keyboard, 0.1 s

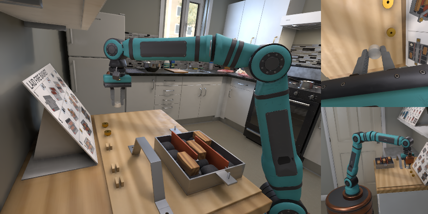R -176 235 721, 0 100 0, -91 0 -41, 28. Camera 355, 2 32 95, 100 -7 0

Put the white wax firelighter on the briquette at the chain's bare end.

> d24 f1 s17 x3
